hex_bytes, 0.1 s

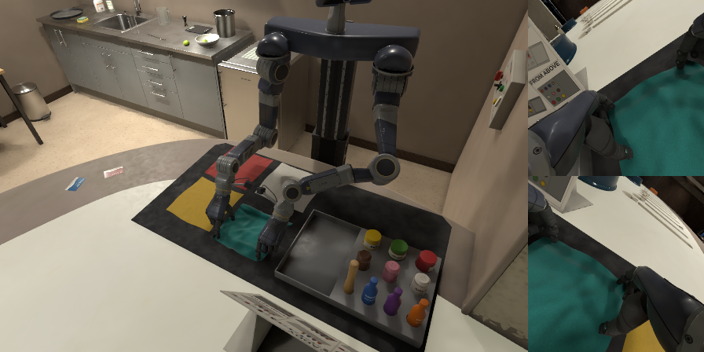R -186 975 797, 11 99 -6, -50 0 -87, 57, tips 15 -2 125, 15 96 126, 6 43 74, -10 40 66, -22 39 60. L -33 974 700, -10 99 6, 52 0 85, 57, tips 15 2 125, 15 -96 125, 6 -43 74, -10 -41 66, -22 -39 59. Base. Camera 989, -3 67 74, 100 4 0

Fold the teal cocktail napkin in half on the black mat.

7FC80380680080080066C800800800800800800800800800800800800800800800801803805800800800676800800800800800800800800800800800800800800800800800800
